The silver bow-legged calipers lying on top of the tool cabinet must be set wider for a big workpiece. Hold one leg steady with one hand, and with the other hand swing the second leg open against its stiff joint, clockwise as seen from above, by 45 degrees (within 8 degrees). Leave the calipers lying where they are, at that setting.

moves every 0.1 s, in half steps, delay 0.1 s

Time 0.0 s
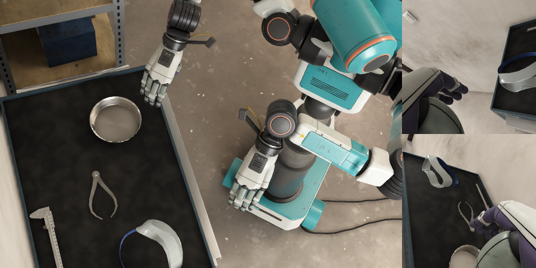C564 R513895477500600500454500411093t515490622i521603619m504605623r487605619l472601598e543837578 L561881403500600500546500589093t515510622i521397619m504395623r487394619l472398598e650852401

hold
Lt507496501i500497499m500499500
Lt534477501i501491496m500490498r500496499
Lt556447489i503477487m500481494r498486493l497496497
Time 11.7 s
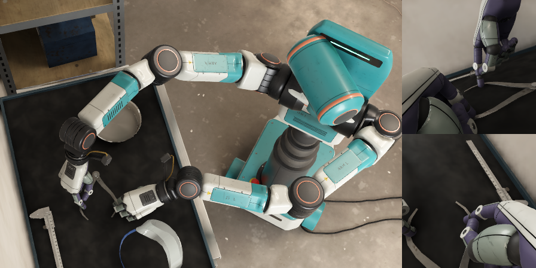C564 R462943422536592513442533426000t533578594i534603618m505529574r492526569l481528564e509900497 L485948412448585510575541552000t521455580i516442621m506463586r491469578l481468570e610925412

R466510517503524501500i489513494 Li503519493
R468510521504524500500i489513494 Li504519493
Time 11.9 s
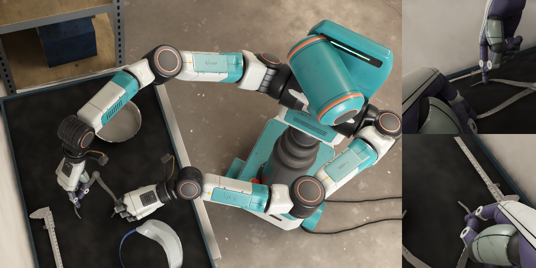C564 R460943423537593510436533430000t533578594i533604618m505529574r492526569l481528564e508900498 L485948411447585510575541552000t521455580i517444621m506463586r491469578l481468570e610925412

R471510521504522500500i489513494 L501520497i502520491
R471512521i489515493 Li501520491
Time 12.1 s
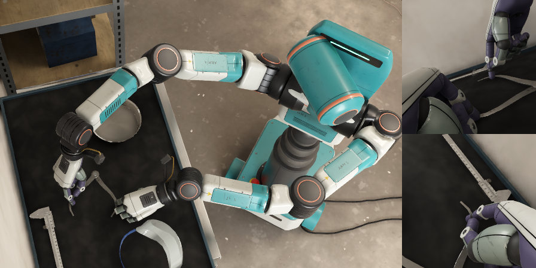C564 R458943424538592507432533435000t533578594i531605618m505529574r492526569l481528564e508900499 L484947412447584510575541552000t521455580i517446620m506463586r491469578l481468570e610924412

R476512518i488516492
R480512514i487516491 Li504521491
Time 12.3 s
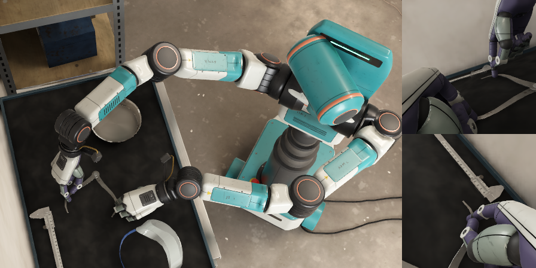C564 R456943426538592506431533436000t533578594i531606617m505529574r492526569l481528564e508901499 L484947412447585510575541552000t521455580i517446620m506463586r491469578l481468570e610925412

R487510510i487517491 L500520493i505521491
R499508505 L496520493i505522490
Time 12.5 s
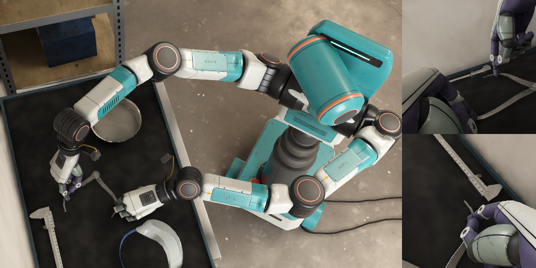C564 R456943427538592506431533436000t533578594i529607617m505529574r492526569l481528564e508901500 L484947412447585510575541552000t521455580i517447620m506463586r491469578l481468570e610925412

R509504504i489517491 L493518495i505521490
R518500503504508500500 L485512497
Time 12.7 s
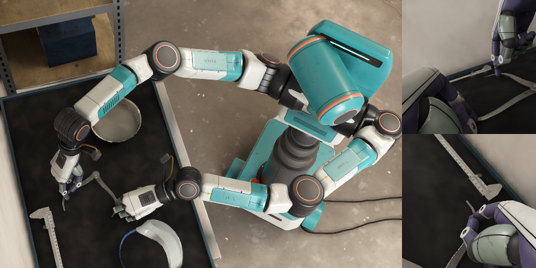C564 R457943427538592507431533436000t533578594i526611615m505529574r492526569l481528564e508900502 L484947411448585510575541552000t521455580i518450619m506463586r491469578l481468570e609924413

R519492501i491511492 L480504502
R516484500i494508494 L482494508
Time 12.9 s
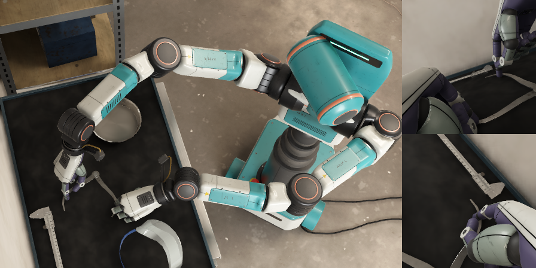C564 R460943427538592507430534437000t533578594i521619611m505529574r492526569l481528564e508899504 L482947410448585510575540552000t521455580i519457617m506463586r491469578l481468570e607924416

R509486500i498506496 L488488507i503510495
R504490500i502500500 L497488502i502506497
